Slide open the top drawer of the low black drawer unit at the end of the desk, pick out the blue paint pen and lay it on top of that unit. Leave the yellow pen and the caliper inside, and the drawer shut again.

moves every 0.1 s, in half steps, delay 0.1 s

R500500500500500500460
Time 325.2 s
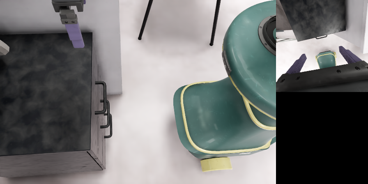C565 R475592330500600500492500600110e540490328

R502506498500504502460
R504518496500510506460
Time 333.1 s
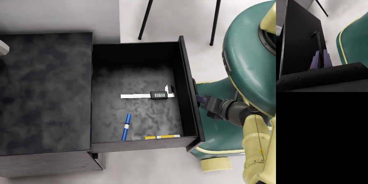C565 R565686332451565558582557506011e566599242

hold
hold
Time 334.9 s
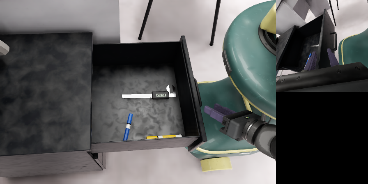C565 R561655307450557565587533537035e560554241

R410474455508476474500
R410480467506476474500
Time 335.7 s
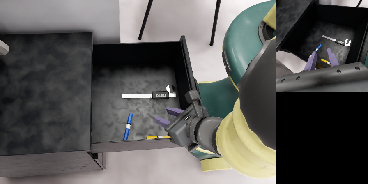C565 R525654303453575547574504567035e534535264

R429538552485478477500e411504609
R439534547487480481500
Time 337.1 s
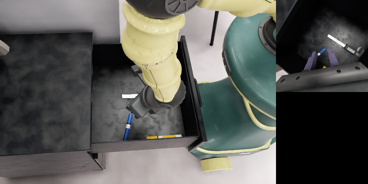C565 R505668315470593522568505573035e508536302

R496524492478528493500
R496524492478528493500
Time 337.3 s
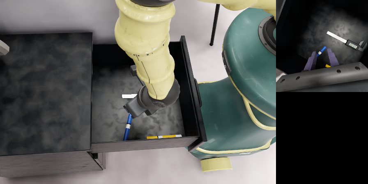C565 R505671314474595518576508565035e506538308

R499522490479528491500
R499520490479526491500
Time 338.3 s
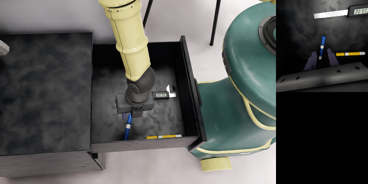C565 R503683309492599487599510513035e499551343

R495520490478528493500
R495520490480526493500
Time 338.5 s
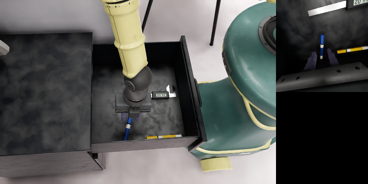C565 R503684308493598482600508504035e499553347

R497520490480526493500
R497518490482522495500
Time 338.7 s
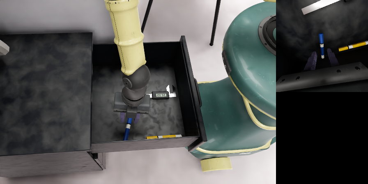C565 R502687306494596474600504491035e501561358

R496514494486518495500
R496510494490514497500
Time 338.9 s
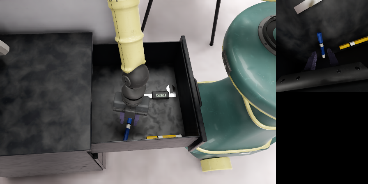C565 R502689305494595470599502484035e502565363

R498506496492508498500
hold
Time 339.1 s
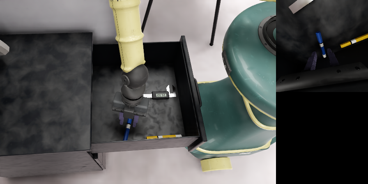C565 R501690305493594467598500480035e503567365

R500500500
hold
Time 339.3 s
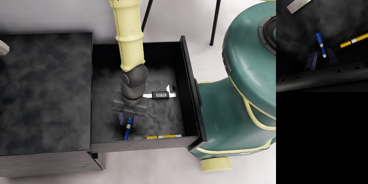C565 R501690305494594467598500480035e503567365

hold
R498514494
R499530488
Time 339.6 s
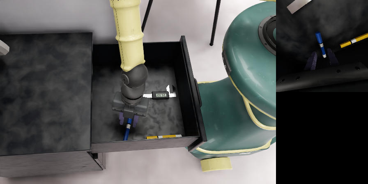C565 R501690305493594467598500481035e503567366

R499538486
R499536488
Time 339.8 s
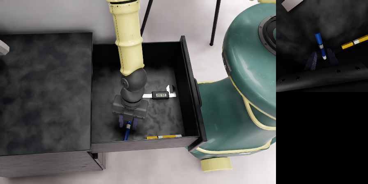C565 R501695303494594467598500481035e502573364

R499530490
R496524492
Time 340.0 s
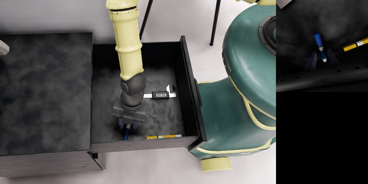C565 R501698302494594467598500481035e502575363

R498514494
hold
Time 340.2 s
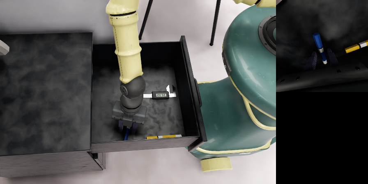C565 R500700301494594467598500481035e502578362

hold
R502498500500502500464
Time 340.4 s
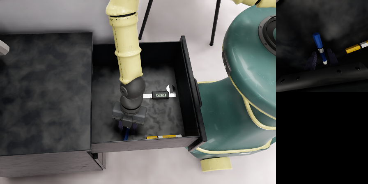C565 R500701301494594467598500481035e502578362

hold
hold
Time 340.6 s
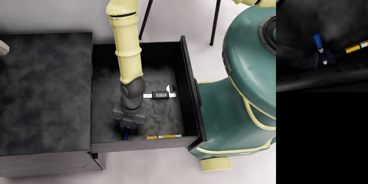C565 R501700301493594467598500480015e502578362

hold
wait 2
R494480504
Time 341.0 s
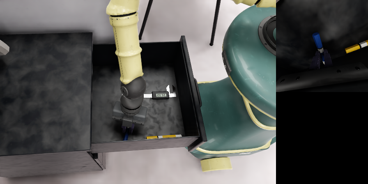C565 R501700301493594467598500480013e502578362

R486458505
R477434509
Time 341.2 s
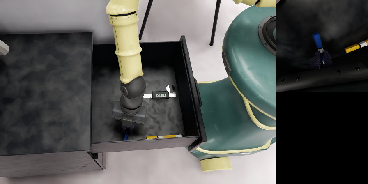C565 R500698302493594467598500480013e501574362

R473414512
R469402514
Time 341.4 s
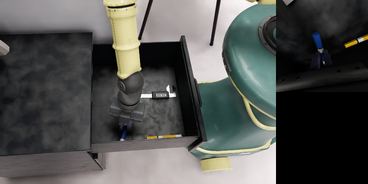C565 R497690303493594467598500480013e501563361

R469400514
R469402512
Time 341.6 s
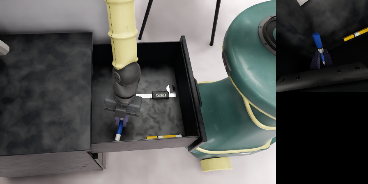C565 R494679304493594467598500480013e503550358

R467400512
R467400514
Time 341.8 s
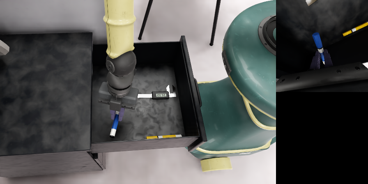C565 R490668306493594467598500480013e505537354

R463404514
R445416515
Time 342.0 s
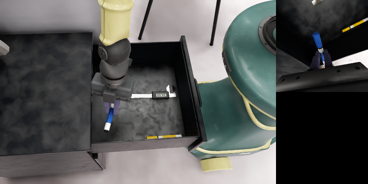C565 R486657307493594467598500480013e509526347

R427432516
R411458517
